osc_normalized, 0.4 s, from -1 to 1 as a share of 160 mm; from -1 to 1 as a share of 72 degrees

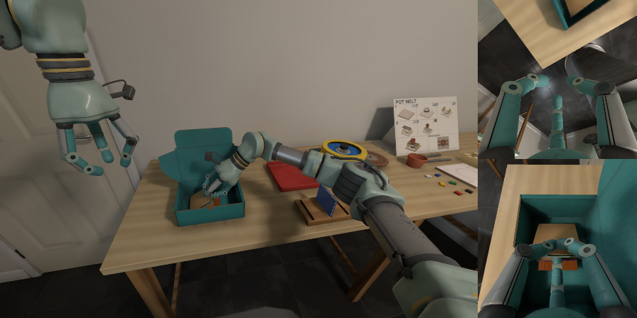R 581 11 67, -1 70 -72, 87 -35 -35, 3, tips 0 -7 146, 6 2 146, -14 7 148. L 450 184 295, 0 0 -100, 0 -100 0, 35, tips 0 26 147, 22 -12 146, -22 -13 147. Camera 115 -16 481, 84 -15 -52, -18 -98 0

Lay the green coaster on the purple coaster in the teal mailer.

[0.002, -0.024, -0.053, -0.033, 0.000, 0.000, 1.00, 0.000, 0.000, 0.000, 0.000, 0.000, 0.000, 0.005, 0.001, -0.006, -0.001, 0.002, 0.000, 0.000, 0.000, 0.000, 0.51, 0.000, 0.000, 0.000, 0.000, 0.000, 0.000, 0.000, 0.000, 0.000]
